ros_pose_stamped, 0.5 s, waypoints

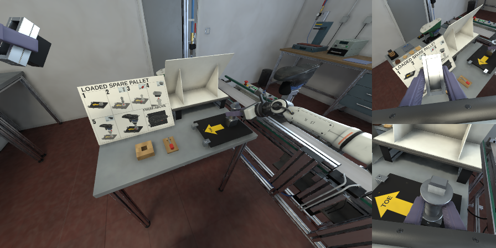R 714 -311 96, 70 41 -59, 50 -87 0, 34. L 466 296 481, 77 -28 -57, -34 -94 0, 40. Base. Head -5 41. Camera 154 -7 521, 75 -6 -66, -8 -100 0
right_pose: {position: {x: 0.7144, y: -0.3106, z: 0.0959}, orientation: {x: -0.861, y: -0.229, z: -0.439, w: 0.119}}
right_gripper: {position: 0.0342}
left_pose: {position: {x: 0.4663, y: 0.2961, z: 0.4808}, orientation: {x: 0.874, y: -0.152, z: 0.455, w: 0.080}}
left_gripper: {position: 0.0398}
base: {forward: 0.0000, left: 0.0000, turn_left: 0.000}
head: {pan: -0.080, tilt: 0.720}

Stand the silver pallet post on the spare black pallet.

right_pose: {position: {x: 0.7145, y: -0.3105, z: 0.0959}, orientation: {x: -0.860, y: -0.229, z: -0.440, w: 0.119}}
right_gripper: {position: 0.0702}
left_pose: {position: {x: 0.4659, y: 0.2960, z: 0.4817}, orientation: {x: 0.873, y: -0.152, z: 0.456, w: 0.080}}
left_gripper: {position: 0.0297}
